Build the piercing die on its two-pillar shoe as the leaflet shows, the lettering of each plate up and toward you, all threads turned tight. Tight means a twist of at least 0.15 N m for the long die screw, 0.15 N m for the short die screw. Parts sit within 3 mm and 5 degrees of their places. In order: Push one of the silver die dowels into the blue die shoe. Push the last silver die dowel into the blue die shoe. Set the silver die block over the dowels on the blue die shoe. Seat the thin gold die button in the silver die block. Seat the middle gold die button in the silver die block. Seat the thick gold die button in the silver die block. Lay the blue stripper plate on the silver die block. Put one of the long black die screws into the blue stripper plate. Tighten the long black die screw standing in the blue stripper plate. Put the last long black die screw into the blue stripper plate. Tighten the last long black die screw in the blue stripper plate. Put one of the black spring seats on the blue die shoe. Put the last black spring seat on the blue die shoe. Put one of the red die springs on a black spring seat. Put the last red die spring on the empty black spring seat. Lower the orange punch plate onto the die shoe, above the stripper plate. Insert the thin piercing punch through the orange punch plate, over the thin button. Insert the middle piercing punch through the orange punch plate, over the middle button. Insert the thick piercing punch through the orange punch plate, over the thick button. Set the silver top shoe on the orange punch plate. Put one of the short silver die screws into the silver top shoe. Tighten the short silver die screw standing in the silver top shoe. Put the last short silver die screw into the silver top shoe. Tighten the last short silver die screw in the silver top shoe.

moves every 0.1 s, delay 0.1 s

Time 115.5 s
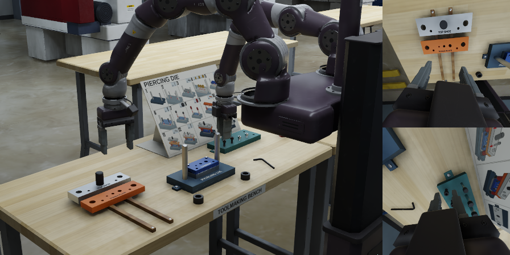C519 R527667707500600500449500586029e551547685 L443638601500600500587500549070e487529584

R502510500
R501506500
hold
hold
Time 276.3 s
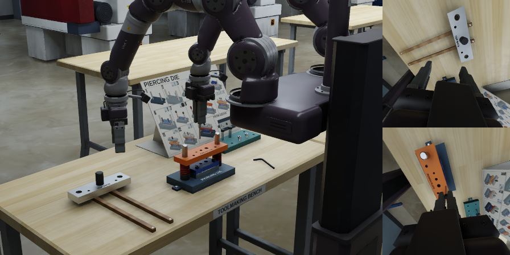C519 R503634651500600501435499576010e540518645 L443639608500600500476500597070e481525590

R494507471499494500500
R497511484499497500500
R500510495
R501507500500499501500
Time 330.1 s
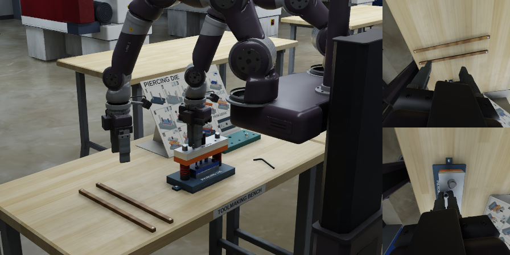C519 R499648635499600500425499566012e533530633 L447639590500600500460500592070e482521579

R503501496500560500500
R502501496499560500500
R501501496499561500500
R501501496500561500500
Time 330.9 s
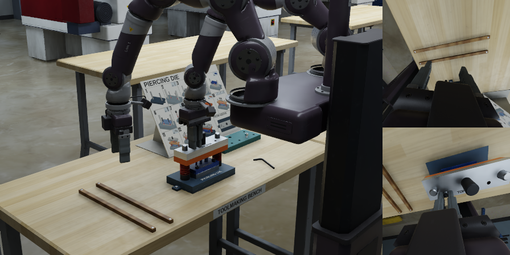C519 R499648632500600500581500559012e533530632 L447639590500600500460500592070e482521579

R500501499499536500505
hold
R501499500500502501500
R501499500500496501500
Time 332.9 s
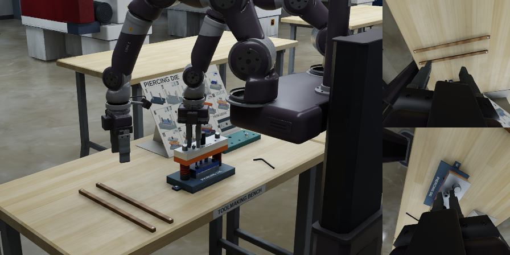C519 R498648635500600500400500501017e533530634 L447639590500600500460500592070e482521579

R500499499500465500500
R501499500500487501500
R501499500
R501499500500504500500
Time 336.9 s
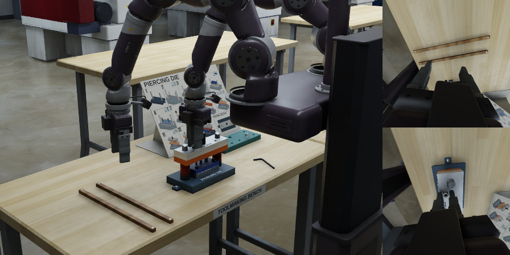C519 R499648635500600500416500554017e532530634 L447639590500600500460500592070e482521579

R498499500500440500500
R498499500500440500500
R499499500500444501483
R500499500500465501500
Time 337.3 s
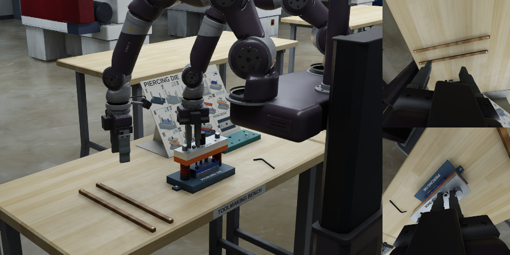C519 R498648635500600500405500469017e532530634 L447639590500600500460500592070e482521579

R501499500500487500500
hold
R502499500500505500500
R503499500500525500500
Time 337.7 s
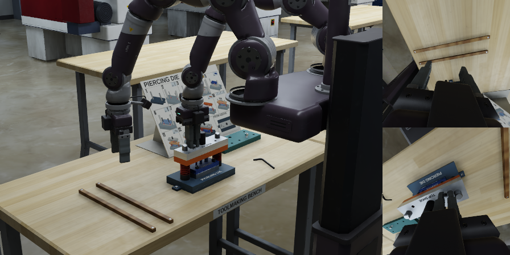C519 R497648635500600500413500450012e532530634 L447639590500600500460500592070e482521579

R504499501500547500500
R505499500500558500500
R505499499501560500500
R504499499500560500500
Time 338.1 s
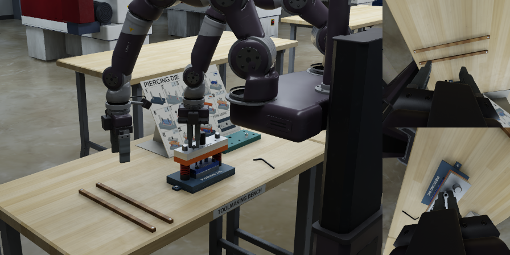C519 R499648635500600500401500517012e532530634 L447639590500600500460500592070e482521579

R504499498500560500500
R503499498500560500500
R503499498500560500500
R502499497500560500500
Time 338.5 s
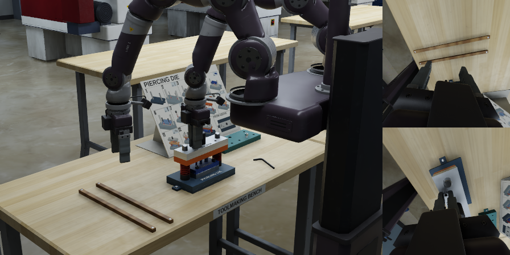C519 R500648634500600500452500588012e533530633 L447639590500600500460500592070e482521579

R501499497500560501500
R501499497500560501500
R500499497500560500500
R499499498500560500500
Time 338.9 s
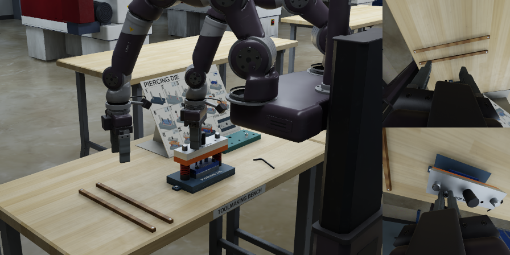C519 R500648633500600500538500592012e533530633 L447639590500600500460500592070e482521579

R499499498500560501500
R499499499500560501500
R499499499500555501510
R500499500500535500505
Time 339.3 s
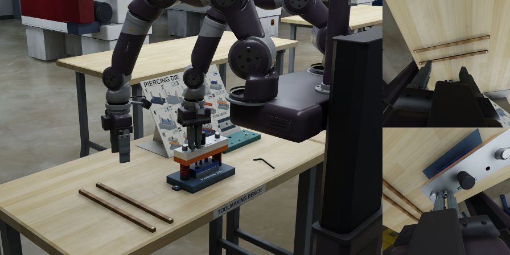C519 R499648632500600500596500529012e532530632 L447639590500600500460500592070e482521579

R501499500500513500500
hold
R501499500500495501500
R503499500500475501500
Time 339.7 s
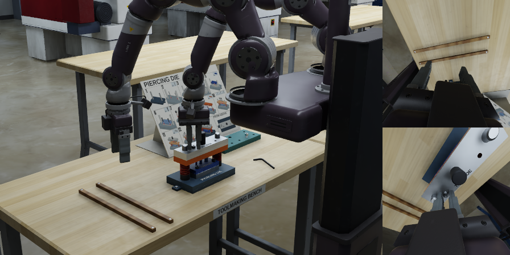C519 R498648632500600500600500509017e532530632 L447639590500600500460500592070e482521579

R504499501500453500500
R505499502500442500500
R504499502500440500500
R503499502500440500500
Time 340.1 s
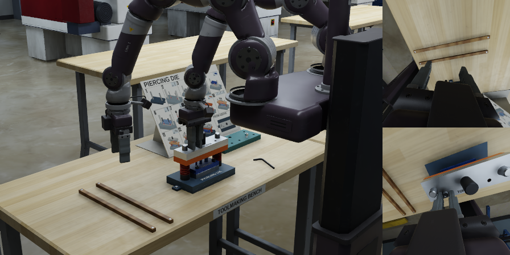C519 R499648633500600500571500570017e533530632 L447639590500600500460500592070e482521579

R502499503500440500500
R502499503500440500500
R502499503500440500500
R501499503500440500500
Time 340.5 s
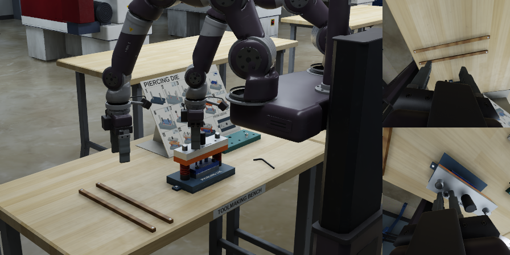C519 R500648634500600500490500599017e533530633 L447639590500600500460500592070e482521579

R500499503500440500500
R499499502500440500500
R499500502500440500500
R499500501500440500500
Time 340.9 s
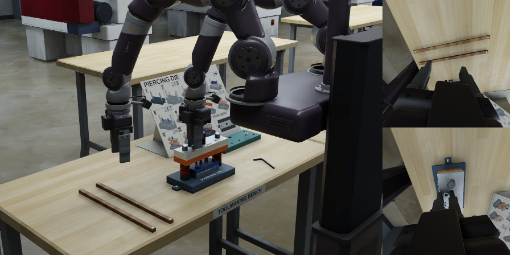C519 R499648635500600500423500563017e533530634 L447639590500600500460500592070e482521579

R498499501500440500500
R498499500500440501500
R499499499500444501484
R500499499500465500500
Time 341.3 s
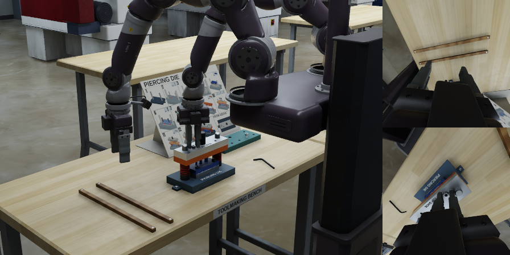C519 R498648635500600500405500469017e532531634 L447639590500600500460500592070e482521579

R501499500500487500500
hold
R502499500500504500500
R503499501500525500500
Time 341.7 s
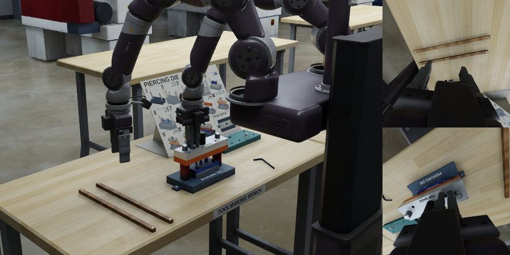C519 R498648635500600500413500450012e532531634 L447639590500600500460500592070e482521579

R504499501500548500500
R504499500500558500500
R505499500500560500500
R504499499500560500500
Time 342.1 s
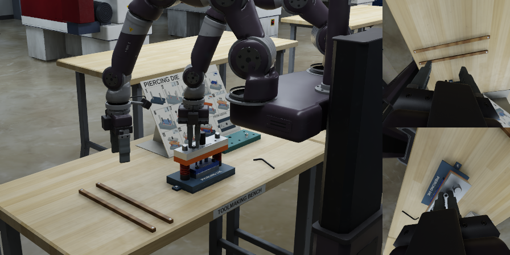C519 R499648635500600500401500517012e533530634 L447639590500600500460500592070e482521579

R504499499501560500500
R504499498500560500500
R504499498500560500500
R503499497500560500500
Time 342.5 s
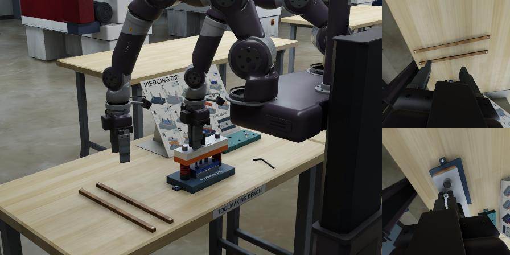C519 R499648634500600500452500588012e533530633 L447639590500600500460500592070e482521579

R503499497500560500500
R502499497500560500500
R501499497500560500500
R500499497500560500500
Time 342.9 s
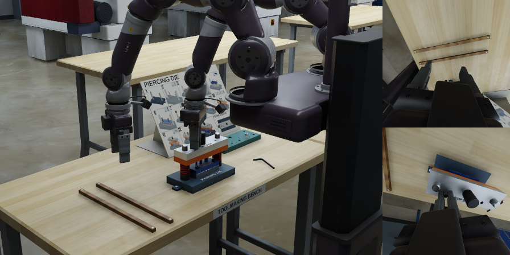C519 R500648633500600500538500592012e533530633 L447639590500600500460500592070e482521579

R500499497500560500500
R499499498500559501500
R499499498500556500510
R500499499500535500505
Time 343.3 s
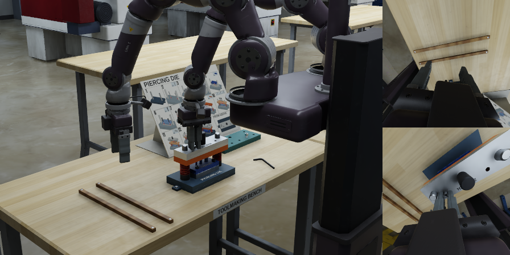C519 R499649632500600500596500529012e533530632 L447639590500600500460500592070e482521579

R501499500500513501500
hold
hold
hold
